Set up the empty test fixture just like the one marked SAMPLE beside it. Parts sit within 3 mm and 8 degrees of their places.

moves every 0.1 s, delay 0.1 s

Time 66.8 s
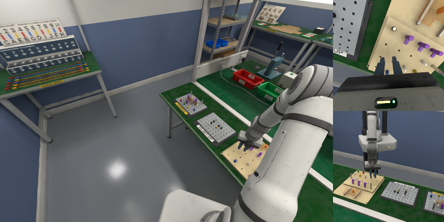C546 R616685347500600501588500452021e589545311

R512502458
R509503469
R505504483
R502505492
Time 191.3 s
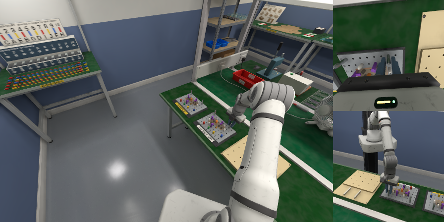C546 R613688399500600500552500414016e584570334

R500493500
R500486500
R500481500
R500475500
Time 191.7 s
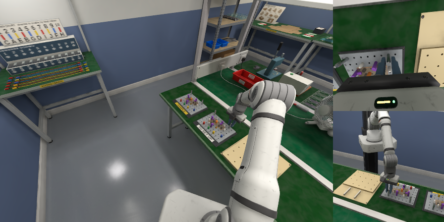C546 R613685399500600500552500414016e583568333

R500472498
R500468493
R499467486500500500540
R499467476500500500540
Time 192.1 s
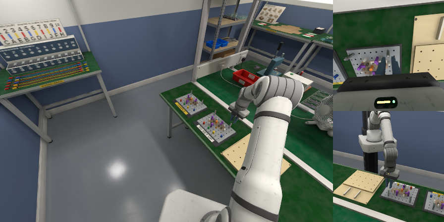C546 R613673398500600500552500414016e581559328

R498469467500500500540
R498473460500500501540
R497477457
R498484457
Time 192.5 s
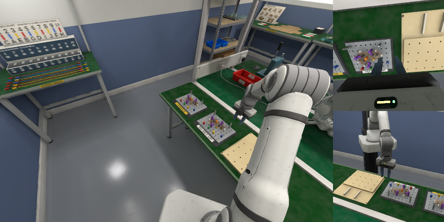C546 R613662384500600501552501414043e579545316

R498490459
R498497466
R498502475
R499505485
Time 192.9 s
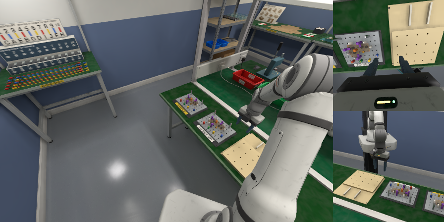C546 R612658369500600501552501414060e578538308

R500505494
R500504498
R500503500
hold
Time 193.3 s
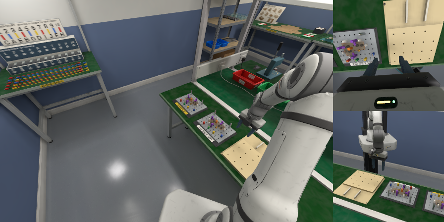C546 R612660366500600500552500414060e579538308

hold
hold
hold
hold
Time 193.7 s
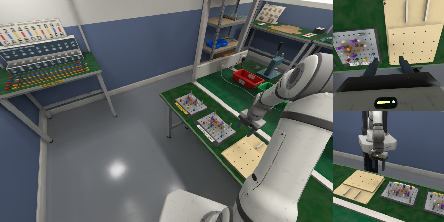C546 R612661366500600500552500414060e579538308

hold
hold
hold
hold
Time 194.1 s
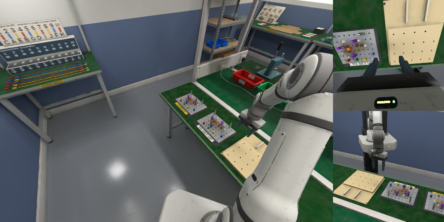C546 R612661366500600500552500414060e579538308

done
